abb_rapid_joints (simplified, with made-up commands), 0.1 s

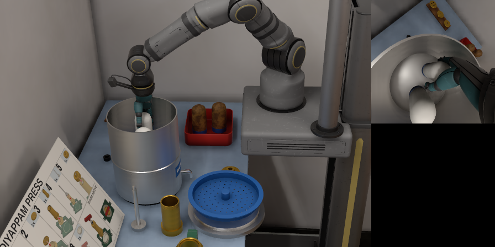R joints -54 35 -42 100 22 56 101, 464 160 936, 6 53 -85, -9 -84 -53, 72, tips 13 28 105, 21 112 91, 4 115 98. Torso joints 583. Base. Camera 142 1476 1780, 12 -84 -53, -99 -11 -5
MoveAbsJ [-54.4,35.2,-41.7,100.1,22.1,56.2,101.3], v10, fine, tool0;
g_MoveTo 72.5;
Set_thumb [12.6,28.3,104.6];
Set_index [20.9,111.6,90.9];
Set_middle [3.6,115.2,97.5];
Set_torso [582.7];
Set_base [0.0,0.0,0.0];

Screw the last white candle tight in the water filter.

MoveAbsJ [-53.0,34.1,-39.9,100.7,20.7,55.1,93.8], v80, fine, tool0;
g_MoveTo 72.3;
Set_thumb [12.7,28.5,104.6];
Set_index [21.3,112.0,90.5];
Set_middle [4.1,115.4,97.2];
Set_base [-0.1,0.1,0.0];
